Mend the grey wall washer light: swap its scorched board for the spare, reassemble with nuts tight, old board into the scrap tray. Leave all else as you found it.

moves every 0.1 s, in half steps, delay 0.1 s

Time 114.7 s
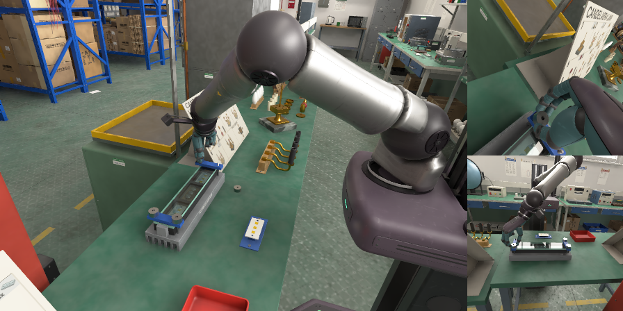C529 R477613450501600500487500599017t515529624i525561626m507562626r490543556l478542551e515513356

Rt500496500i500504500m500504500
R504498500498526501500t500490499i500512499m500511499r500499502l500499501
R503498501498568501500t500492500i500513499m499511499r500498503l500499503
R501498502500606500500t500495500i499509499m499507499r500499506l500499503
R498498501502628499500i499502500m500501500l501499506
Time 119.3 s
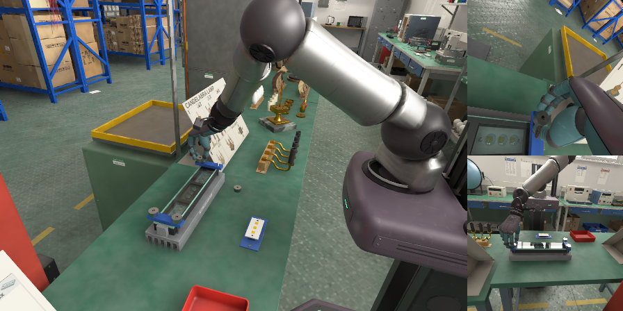C529 R477613450501600500423501564021t516529625i524564625m507565626r490540566l478539560e515507368

R502496503501374502500t501513496i499495498m499491497r500500497l501500497e488526598
R504496503499370503500t501517495i499493498m500491497
R503496501499370503500r500500497
R503496501498372501500t499517495r500500497l501500498
R503496501498372501500l501500498
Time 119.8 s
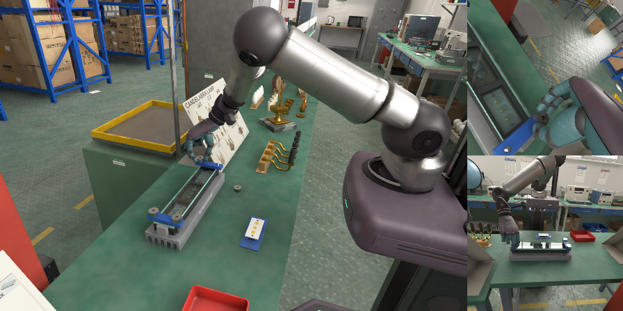C529 R477613450501600501403501477017t517530624i524562625m506562625r490540563l479539557e513513387

R503496501497370499500r500500497l500500498
R503496501497368499500r500500497l500500498
R503496501497366499500
R503496501498364501500t498517495r500501498l500501498
R503496501500362500500
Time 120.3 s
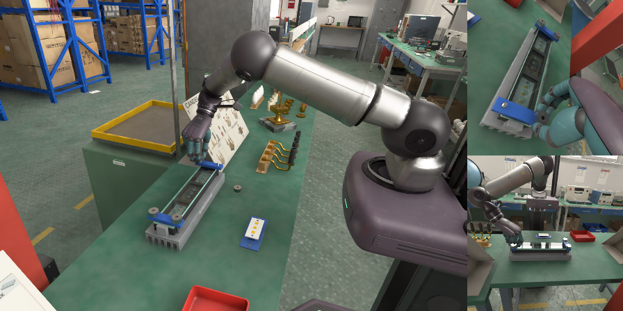C529 R477613450500600501463501407017t517530624i524562625m507562625r490540559l479539554e512524402

R502498499500362500500
R502498499499362498500t499516495r500501499l500501499
R502498499499362498500
R502498499499362498500
R502496499502362499500t499514495i499495498m499493497r499501499l500501499
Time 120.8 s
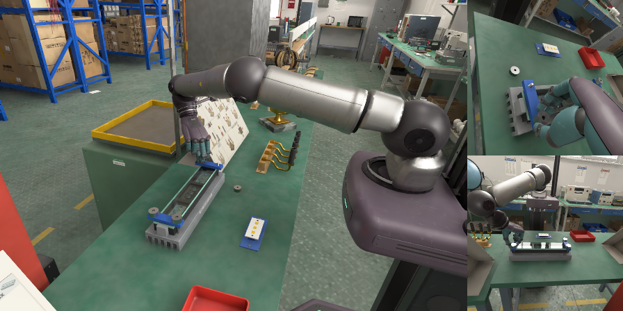C529 R477613450499600500559501419017t516531624i524562625m507563625r490541557l478541552e509537404

R501498497502362499500t499516495i499494498m499492497
R501496497502362499500
R503498496501362497500r500502499e488494351
R503498496501362497500e496508340
R503496498502362499500e508508338
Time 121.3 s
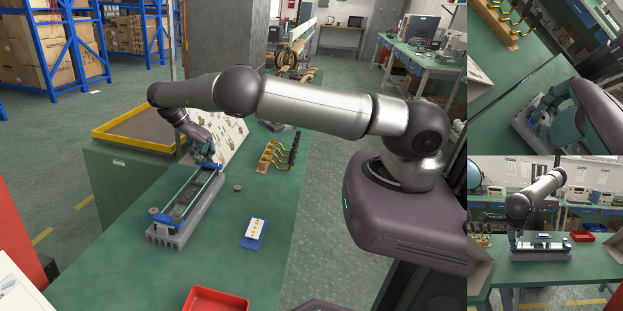C529 R477613450498600499600502507017t516530624i524562625m506562625r490542556l478542551e505537381

R503496498502362499500
R503496498503362501500e529470374
R503496498504362500500e534448404
R504496500504364500500
R504498500503370501500
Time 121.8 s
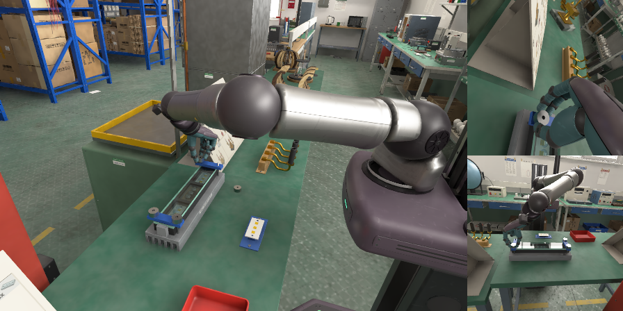C529 R477613450500600498546502589017t516531624i524562625m506563625r490543556l478542551e509533352

R504498500503406501500
R504496500
R504496500504482503500
hold
Rt498513496i499494498m500493497
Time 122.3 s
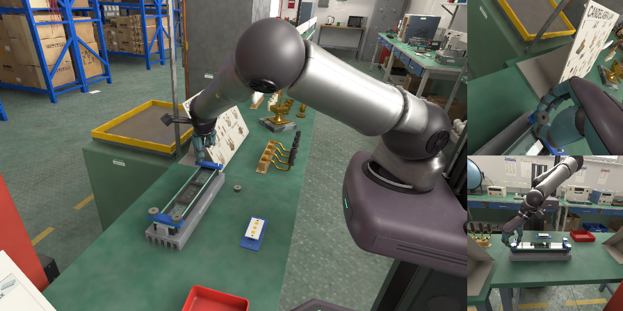C529 R477613450501600500486501599017t516531624i524562625m506563625r490543556l478542551e514515354

Rt498511497i499495499m501494498
Rt499506498i499497499m500497499
Rt500501500i500499500m500499500
R503496501500502500500t500498500i500502500m499501500
Rt500496500i500504500m500504500
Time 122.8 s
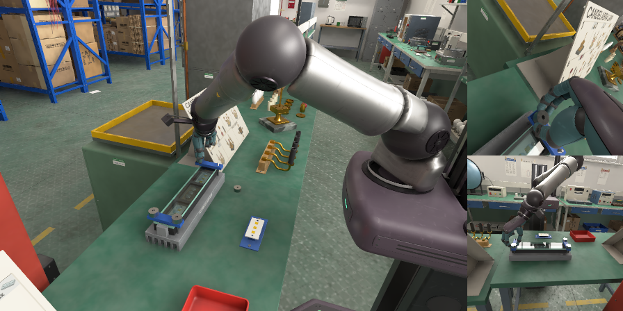C529 R477613450501600500486500599018t516530624i524563625m506564626r490543556l478542551e514514354

R504498503498522501500t499491500i500509500m500509500r500499502l500499501
R502498503498564501500t499491500i500509500m500509499r500498504l501498503
R501498502498604501500t499494500i500506500m500506499r500496505l501498506
R499498498502628499500t500498500i500502500r500498506l500499504
R502498499502636499500r500500504
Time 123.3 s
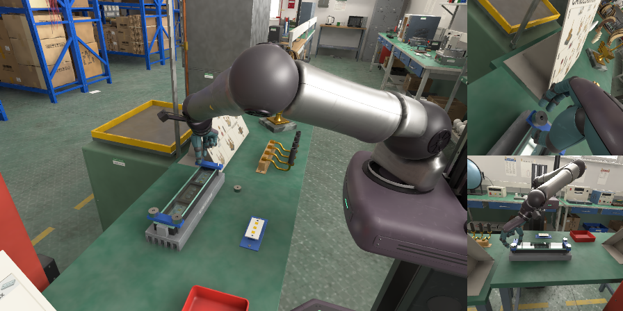C529 R477612450500600498516502599037t515521624i524573625m506573625r490541559l478540554e511526350

R504498500502638499500m501500500r500501503l500500502
R505498502499636498500r500500502
R505498502499634498500r500500502
R504498503499632498500r500500502l500500502
R504498503497632499500
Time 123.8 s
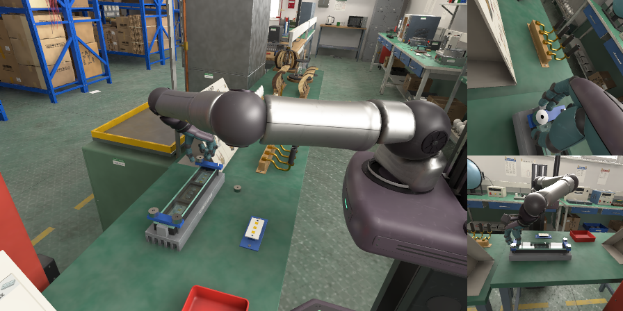C529 R477612450499600500592501540038t515521624i524573625m507574625r490540564l478540558e505543366

R505496502497632499500l501500501
R506496503498632501500l501499501e519484642
R506496503498634501500e529466626
R504494503499636503500
R501494502497640504500
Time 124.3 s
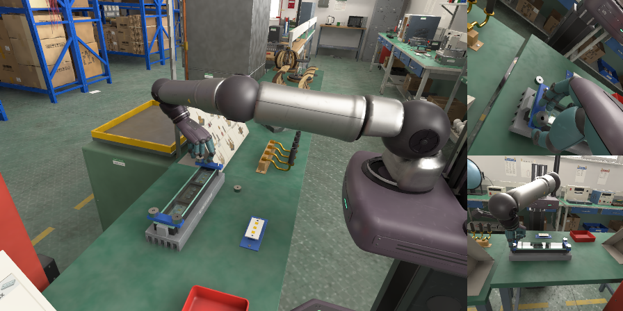C529 R477613450500600501585501447038t515521624i524573625m507574625r490541566l479539560e506542395

R500494500497642504500
R500496500497642502500
R502496499497642502500
R500498500499642503500
R502496499499640503500
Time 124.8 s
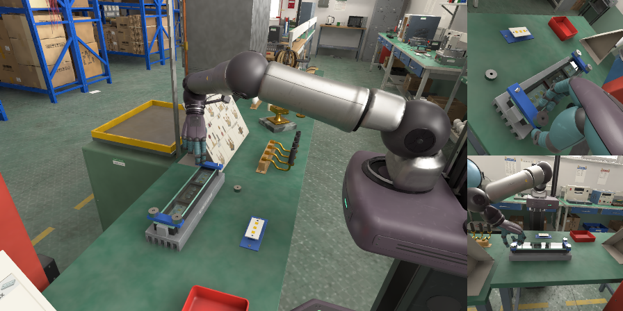C529 R477612450500600501499501400038t515521624i524573625m507574625r490541566l479539560e510532403

R502498499501636502500
R502498499500634500500
R502498499500630500500
R503498501501628502500
R504500500501628502500
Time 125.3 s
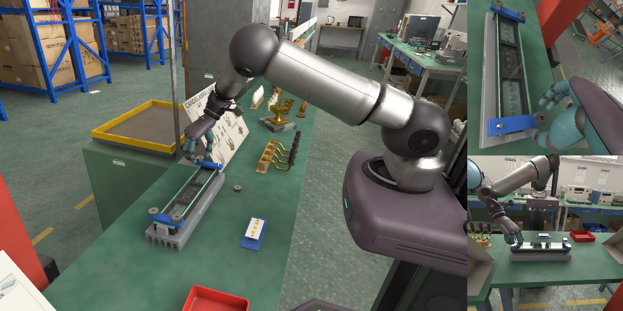C529 R477612450501600500415501448038t515521624i524573625m507574625r490541566l479539560e512518392

R504500500501628502500
R503500498502628499500
R502500499502628499500e511482391
R502498499502614499500
R500496500503576501500
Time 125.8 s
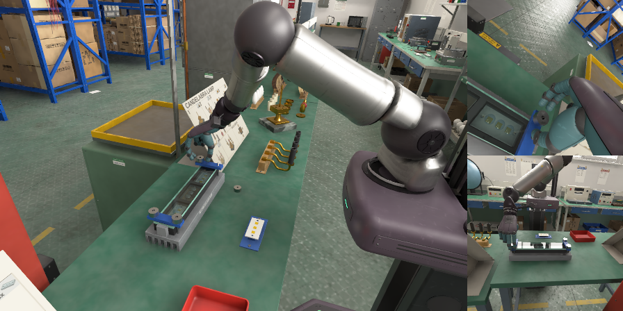C529 R477613450501600499408501539038t515521624i524573625m507574625r490541566l479539560e514510372

R501496502
hold
hold
hold
hold
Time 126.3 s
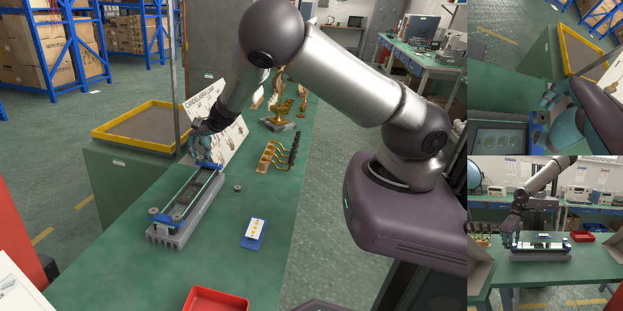C529 R477613450500600500426500567038t515521624i524573625m507574625r490541566l479539560e515508365

hold
Rt500505500i500495500m500496500
hold
R503500501500498500500t500505500i500494500m500496500
Rt500504500i500494500m500496500
Rt500504500i500494500m500496500
R501498502500498500500t500504500i500494500m500496500
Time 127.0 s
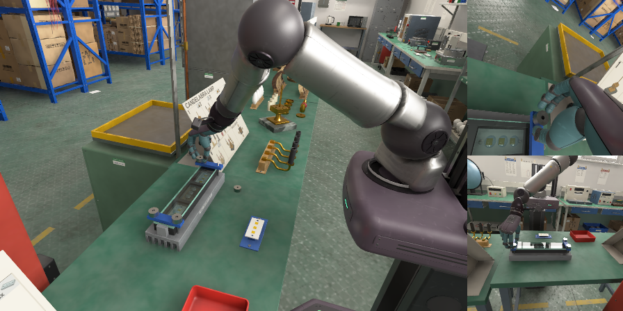C529 R477613450501600500425500567027t515526624i524567626m507569625r490541566l479539560e515508365

Rt500504500i500494500m500496500
R503498501501490502500t500499500i500499500m500496501
R503500501500456500500m500496500
R503500501500418500500t500502499i499498499m499500500e486518558
R503500501500386500500t500509498i499493498m499497498r500500499l500500499
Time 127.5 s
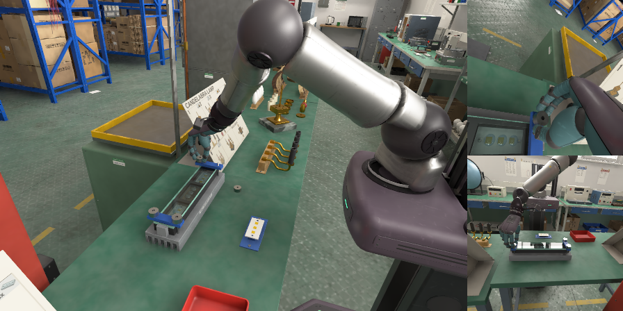C529 R477613450501600500420500560021t515527625i524563626m507564626r490541566l479539560e515509366

R503498501499372503500t501515496i499490497m499495497r500500497l500500497
R504496503499366503500t501519495i498489497m500492497l501500497e490534611
R504496503498366501500r500500497
R504496503498364501500m500495498r500500497l501501497
R504498503497364499500
